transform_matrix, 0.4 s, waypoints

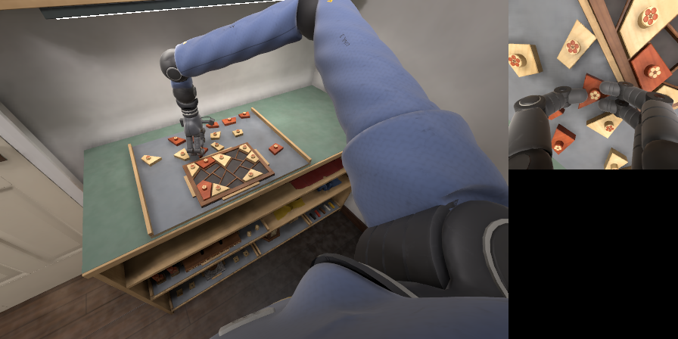R 824 -180 860, 0 -1 -100, -84 55 -1, 17, tips 0 -21 159, 15 19 160, -15 19 160. Base. Camera 127 -46 1434, 59 -35 -73, -51 -86 0
matrix: -0.548 -0.837 0.002 0.824 -0.837 0.548 -0.007 -0.180 0.005 -0.006 -1.000 0.860; gripper: 0.017; thumb: 0.000 -0.021 0.159; index: 0.015 0.019 0.160; middle: -0.015 0.019 0.160
base: 0.000 0.000 0.000

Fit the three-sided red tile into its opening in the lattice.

matrix: -0.548 -0.837 0.001 0.824 -0.837 0.548 -0.003 -0.180 0.002 -0.003 -1.000 0.860; gripper: 0.005; thumb: 0.000 -0.015 0.159; index: 0.015 0.011 0.160; middle: -0.015 0.013 0.160
